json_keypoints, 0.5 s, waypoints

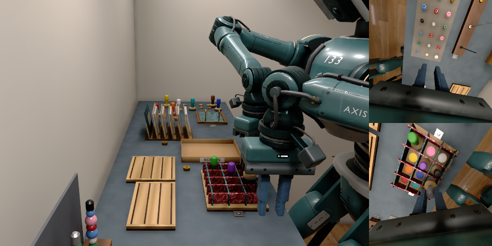R 298 67 106, -1 1 -100, -75 -66 0, 19. L 331 363 152, 1 0 -100, 100 1 1, 20. Base. Camera 495 853 466, -2 -95 -32, -100 2 2
{"right": {"points": [298.9, 66.5, 226.4, 312.5, 79.9, 106.4, 283.4, 54.5, 106.5]}, "left": {"points": [329.8, 363.3, 272.3, 350.7, 363.2, 152.4, 310.6, 362.8, 152.1]}, "base": [0.0, 0.0, 0.000]}

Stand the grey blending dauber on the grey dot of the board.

{"right": {"points": [298.5, 66.5, 205.9, 311.0, 77.7, 86.0, 286.4, 56.3, 85.8]}, "left": {"points": [329.7, 363.4, 272.2, 350.7, 363.4, 152.4, 310.6, 362.9, 152.1]}, "base": [-0.1, -0.2, 0.000]}
